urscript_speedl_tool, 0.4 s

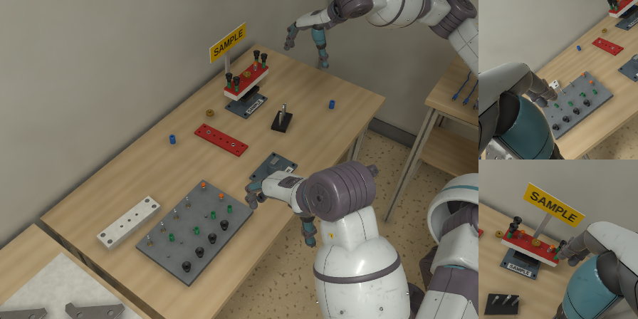R 210 826 1173, 0 100 0, -71 0 71, 119, tips 21 -14 152, 33 129 154, 8 130 155. L 91 779 525, 0 100 0, 71 0 -71, 119, tips 21 14 152, 30 -130 154, 6 -130 154. Camera 1123, 0 75 66, 100 0 0

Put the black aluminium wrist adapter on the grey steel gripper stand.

speedl(in_tool([0.004, 0.004, 0.026, 0.00, 0.00, -0.04]), a=5) # right
rq_move(10) # right
set_thumb([0.000, 0.012, 0.002]) # right
set_index([0.002, -0.019, 0.003]) # right
set_middle([0.001, -0.014, 0.000]) # right
speedl(in_tool([0.000, 0.000, 0.000, 0.00, 0.00, 0.00]), a=5) # left
rq_move(0) # left
set_thumb([0.000, 0.000, 0.000]) # left
set_index([0.000, 0.000, 0.000]) # left
set_middle([0.000, 0.000, 0.000]) # left
